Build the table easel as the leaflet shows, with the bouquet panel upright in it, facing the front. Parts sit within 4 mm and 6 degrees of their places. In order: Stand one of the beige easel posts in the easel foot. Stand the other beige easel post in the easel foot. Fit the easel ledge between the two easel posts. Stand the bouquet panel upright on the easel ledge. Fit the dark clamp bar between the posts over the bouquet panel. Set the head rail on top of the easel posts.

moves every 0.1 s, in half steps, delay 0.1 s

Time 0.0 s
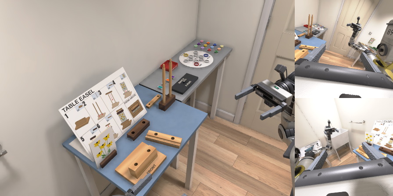C539 R578633396410516460460504591110e645694420 L505645333564507576576482437110e489709273

hold
R500496500 L500496500
R500484500e500484500 L500484500e500484500
R500468500e500468500 L500468500e501468498
R500456500e500456500 L501456498e500456500
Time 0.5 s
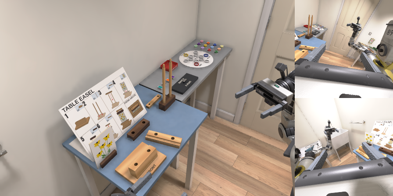C539 R578628396410515460460504591110e645691420 L505640333565507576576482437110e488705274

R500448500e497448501 L500448500e497448503
R500452500e497452501 L500452500e497452501
R500456500e500456500 L500456500e500456500
R500458500e500458500 L500458500e500458500
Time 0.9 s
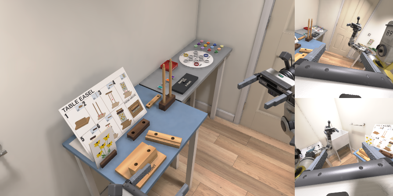C539 R577619396410516460460504591110e644680420 L505631333564507576576482437110e488695274

R500460500e500460500 L500460500e500460500
R500462500e500464500 L500462500e500462500
R500464500e500464500 L500464500e500462500
R500464500e500464500 L500464500e500464500
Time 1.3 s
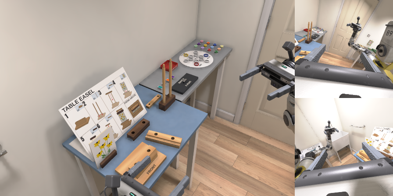C539 R577610396410516460460504591110e644672420 L505622333564507576576482437110e488686274

R500472500e503470499 L500472500e503470499
R500484500e505484498 L500486500e503484497
hold
hold
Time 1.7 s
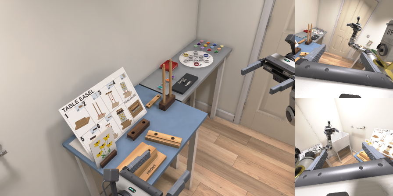C539 R578607396410516460460504591110e645668420 L505619333564507576576482437110e489682273

hold
hold
R500500500 L500498500
B504500494
B512500482
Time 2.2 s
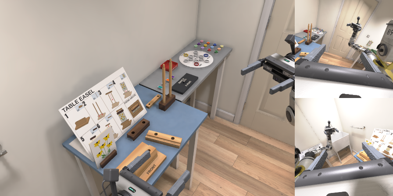C539 R578607397410516460460504592110e645668420 L505619334565507576576482437110e488682274

L498500504 B523499466
B533499452
R500500504 B540498441
R501500503 L501500503 B545497433
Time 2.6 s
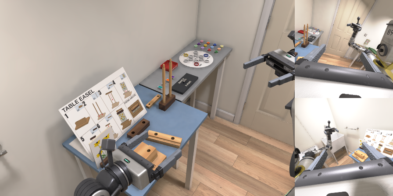C539 R584607413404516475475504597110e653668424 L502619362576507565565482426110e478682301

B548497429
L503500503 B549497428
B546497431
B542497437
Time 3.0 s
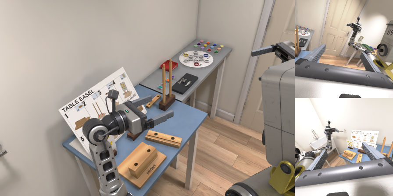C539 R596607432401516496496504600110e666668429 L506619400588507547547482414110e469682345

B536498446
B527499458
L497500497 B517499473
B508500489
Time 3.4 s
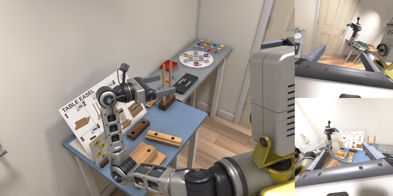C539 R604607441401516506507504600110e675668430 L511619418593507537538482409110e468682373

R497498497 L498498495 B504500504
B508500518
B515500531
L498502504 B522501542
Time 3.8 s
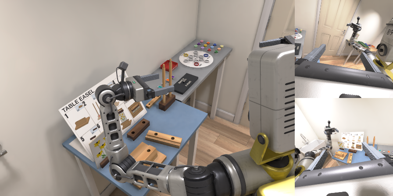C539 R597607446401515500501504600110e670668437 L505618418590507543543482412110e466682371

R497502503 B528502553
B533502562
L497500501 B536502569
B538502573
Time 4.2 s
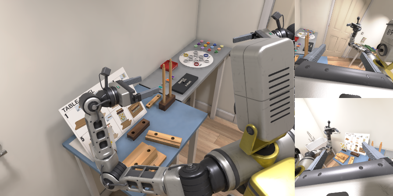C539 R575607458403516484484504599110e647668463 L489619415582507557557482420110e458682362

B539503575
B539503576
B538503574
L501500498 B535502569
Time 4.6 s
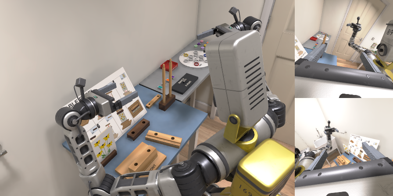C539 R543607468409516462462504593110e611668490 L469619407567507574574482435110e450682348

B531502561
B527501552
B522501542
B515501531
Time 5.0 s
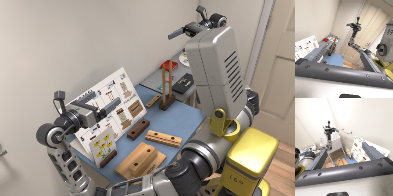C539 R517607471417516447447504585110e583668503 L455619398553507585584482449110e447682337

L502500501 B508500518
R504498500
L503498503
hold
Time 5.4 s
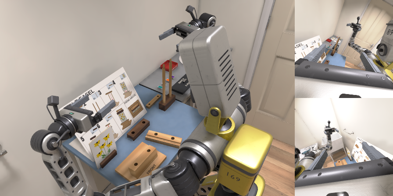C539 R515607471418515446445504584110e578668505 L454618397551507586585482451110e447682335

hold
hold
hold
R522510481504502491460
R544520465510504483460
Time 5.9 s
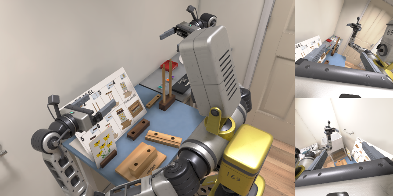C539 R515607471418516446446504584105e579667505 L454619397551507586585482451110e447682335

R549528465513506475460
R538534480515506472476
R517540501516506470500
R499542522517506468500
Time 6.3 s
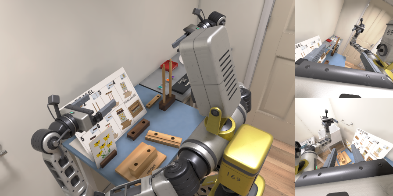C539 R524615465421540453451505587046e585661506 L454618397551507586585482450110e447682335

R482542540517506468500
R471544555516506470500e495476502
R463544562516506470500e506468501 Le501502498
R461544566517506468500e512460499
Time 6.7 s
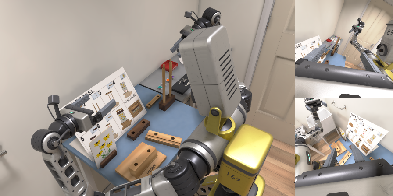C539 R520623474430560461455506589046e585655506 L454618397551507586585482451110e447682335

R465542568517508468500e503456497
R471540568516508470500e502462496
R485538568518506471500e500462496
R498534567518506471500e498462495
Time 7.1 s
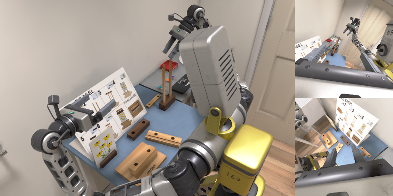C539 R513633490447581474461504592046e585646505 L454618397551507586585482451110e447682335

R512530565518508471500e505462494
R524528564516508470500e508464493
R533522559515506472500e512468492
R533516548513506477500e517472492
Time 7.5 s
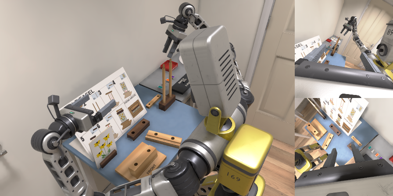C539 R517639504466593486466501594046e587639504 L454618397551507586585482451110e447682335

R523508528508504486500e516482494
R508504510e505494498
hold
hold
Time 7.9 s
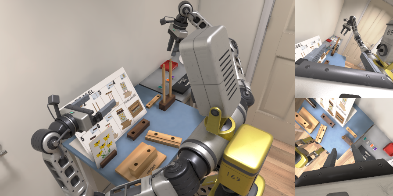C539 R520640508471595490468500595046e589636503 L454618397551507586585482451110e447682335

hold
R491520496
R483542494e513508501
R478562495e519512502
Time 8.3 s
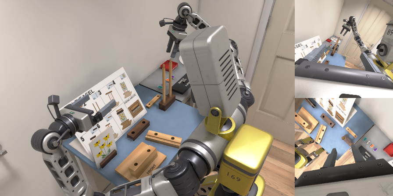C539 R518646507471595490468500595046e590637504 L454619397551507586585482451110e447682335

R477568492e515524505
R475574491
R475574493
R476570494
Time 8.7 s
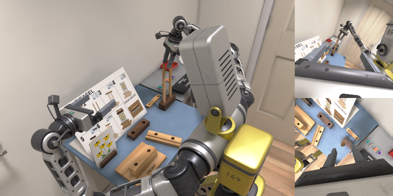C539 R513660505471595490468500595046e592643505 L454618397551507586585482451110e447682335

R479564493500498500500
R483552494
R488538497
R495520498
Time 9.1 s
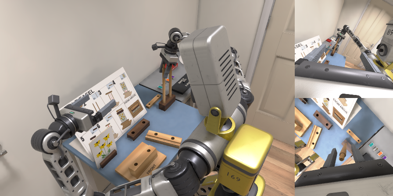C539 R509672504471595490467500594046e591647505 L454619397551507586585482451110e447682335

hold
hold
R500500500
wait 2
R500500500500500500460
R500500500500500500460
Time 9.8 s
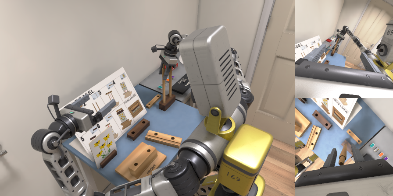C539 R509673504471595490467500594026e592648505 L454618397551507586585482451110e447682335

R500500500500500500474
hold
R500494500
R500482500
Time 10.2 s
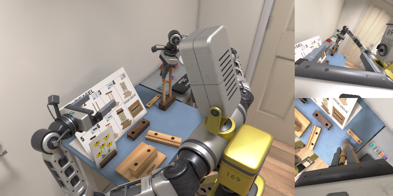C539 R509672504471595490467500594015e591647505 L454618397551507586585482451110e447682335

R500462500
R500444500
R500438500
R500442500
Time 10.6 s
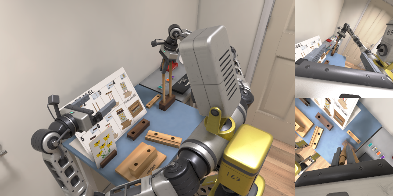C539 R509660504471595490467500594015e588643505 L454618397551507586585482451110e447682335

R500460500
R500482500
hold
hold
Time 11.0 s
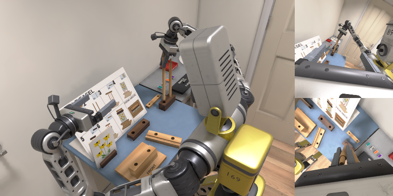C539 R509656504471595490467500594015e587641505 L454618397551507586585482451110e447682335

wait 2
R487494470498500499500
R473488439e476482496
R463482417499500497500
R462482408497502497500
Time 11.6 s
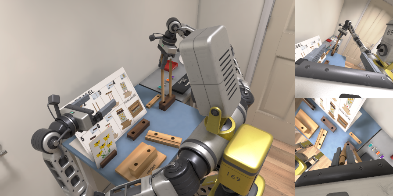C539 R505655496472595489467501594015e582638504 L454619397551507586585482451110e447682335

R462484404495502496500
R463486402495500496500
R462486404497500497500
R463486402497500497500
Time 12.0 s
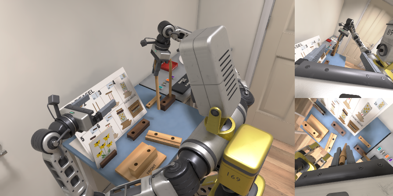C539 R496651472475596487468505595015e569633500 L454618397551507586585482451110e447682335

R464488400495500496500e442466469
R466490401495500496500e441468465
R467492402495500496500
R466492401495500496500
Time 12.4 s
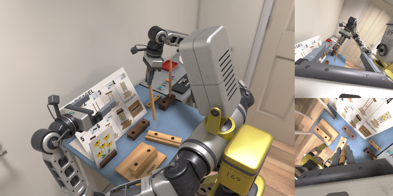C539 R489649453478596485468508594015e556627493 L454618397551507586585482451110e447682335

R466492401495500496500
R467492402495502496500
R469492403495502496500
R470496410497500497500
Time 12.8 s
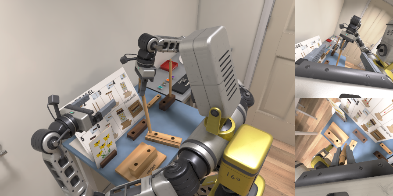C539 R482647429482597481469513594015e543622482 L454618397551507586585482451110e447682335

R480514432497500497500
R490530458
R498524484
hold
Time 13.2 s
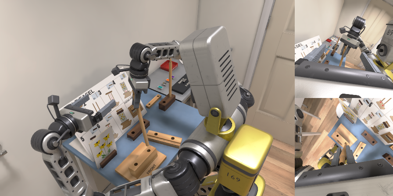C539 R479651419484597480470514594015e537622476 L454619397551507586585482451110e447682335

hold
R500500500
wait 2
R503510497500498500500
R504520495
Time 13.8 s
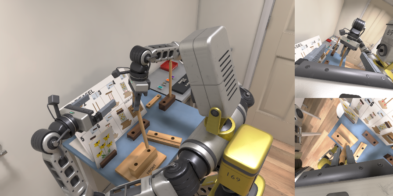C539 R479651419484597480469514594015e537622477 L454618397551507586585482451110e447682335

R504524495
R504524495
R503522497
R503518499
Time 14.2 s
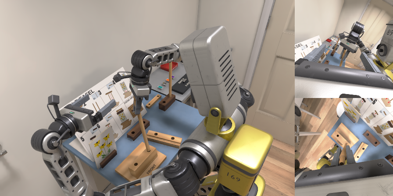C539 R480657418484597480469514594015e537625478 L454618397551507586585482451110e447682335

R501512498
R500504500
hold
hold
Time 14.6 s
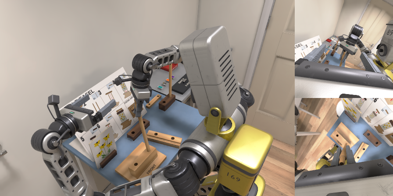C539 R480659418484597480469514594015e537625479 L454618397551507586585482451110e447682335

hold
R503512499
R503528497
R504536495
R504534495
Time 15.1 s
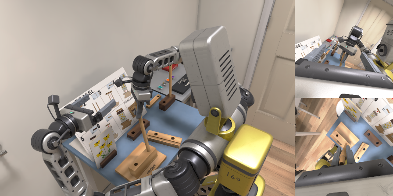C539 R481663417484597480469514594015e537627480 L454618397551507586585482451110e447682335

R503526497
R503518499
R503510499
hold
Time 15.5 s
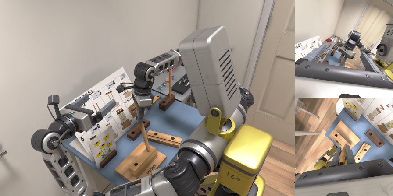C539 R481667417484597480469514594015e537629481 L454618397551507586585482451110e447682335

hold
hold
hold
R500508500500500500527
hold
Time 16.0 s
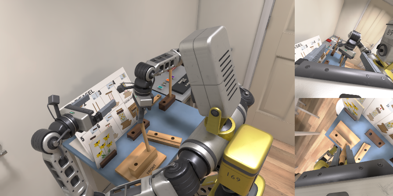C539 R481668417484597480469514594032e537629481 L454619397551507586585482451110e447682335

hold
hold
R500498500
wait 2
R504474506500500500504
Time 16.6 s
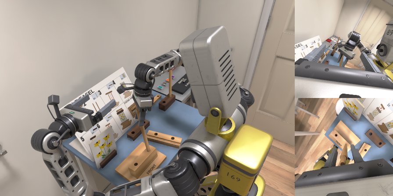C539 R481668417484597480469514594042e537629481 L454618397551507586585482451110e447682335

R508446510
R513426515
R517420521500502500500
R523432546503512499500
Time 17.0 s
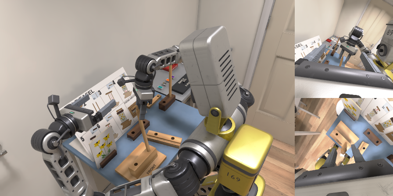C539 R483656419484597480469514594046e540624480 L454618397551507586585482451110e447682335

R532454574504522500500e556476532
R539482592504530502500e571490547
R542504602505534502500
R540512606506536501500
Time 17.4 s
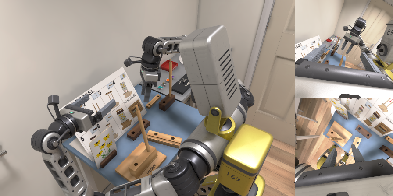C539 R492648439479597487489511599046e554621489 L454619397551507586585482451110e447682335

R540512606506538501500
R543512605506538501500
R544512606506538501500
R543508605505536502500
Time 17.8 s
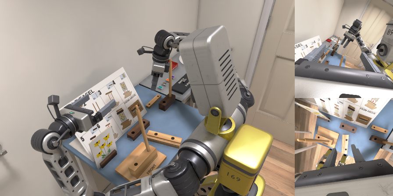C539 R500651459476597496514507599046e571626498 L454618397551507586585482451110e447682335

R543506605505536502500
R543504603506538501500
R545502604506538501500
R543500603506538501500e559512505
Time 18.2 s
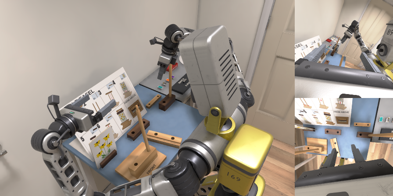C539 R509652481475597507541504591046e585631502 L454618397551507586585482451110e447682335

R546498602506538501500
R545494599508538501500
R545494595508536501500
R537494578505530502500
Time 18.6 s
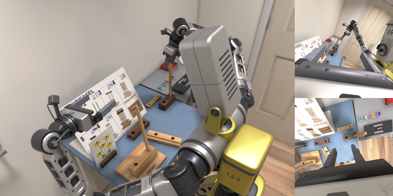C539 R519651503478596518565501576046e595633502 L454618397551507586585482451110e447682335

R527496556504522502500
R514498528
hold
hold
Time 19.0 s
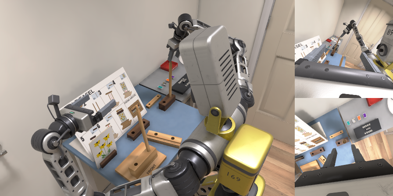C539 R524651514479595523574500567046e598635502 L454618397551507586585482451110e447682335

hold
hold
R495520506
R492542514
R489558519
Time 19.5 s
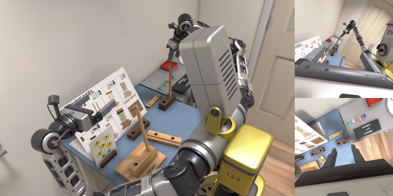C539 R523653514480595523574500567046e598636502 L454618397551507586585482451110e447682335

R487562518
R488562517
R489558515
R491546511
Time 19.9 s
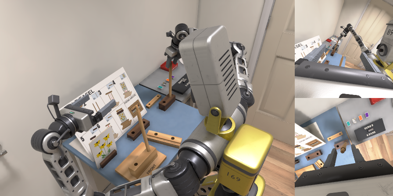C539 R520668519480595523574500567046e599642503 L454618397551507586585482451110e447682335

R493532506
R497516503
R499506502
hold
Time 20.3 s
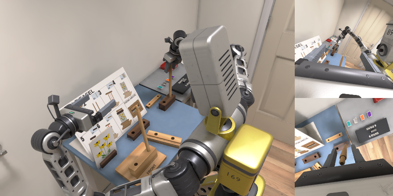C539 R519672519480595523574499567046e599643504 L454618397551507586585482451110e447682335

hold
hold
R500500500497500501460
R500500500497500501460
R500500500500500500469
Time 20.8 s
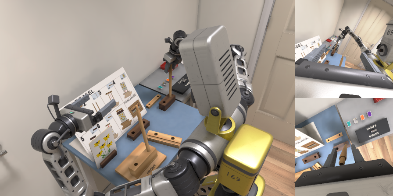C539 R519673519479595522574501567017e599643504 L454618397551507586585482451110e447682335

Re501492498
R500492500
R500482500
R500464500
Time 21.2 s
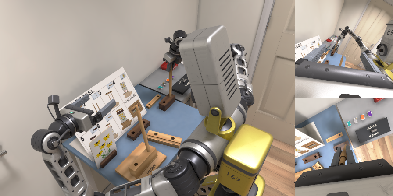C539 R519672520479595522574500567015e599642503 L454619397551507586585482451110e447682335

R500444500
R500438500
R500442500
R500460500
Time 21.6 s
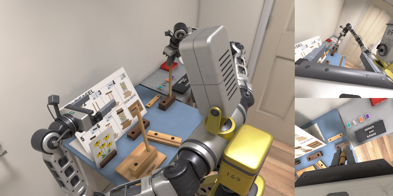C539 R519660520479595522574500567015e596637503 L454618397551507586585482451110e447682335

R500482500
R500496500
hold
hold
hold
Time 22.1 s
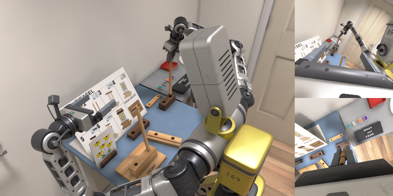C539 R519656519479595523574500567015e595636503 L454618397551507586585482451110e447682335

R481496478500494500500
R462492457498488499500
R444486435498482499500
R434484422496478498500e444472492
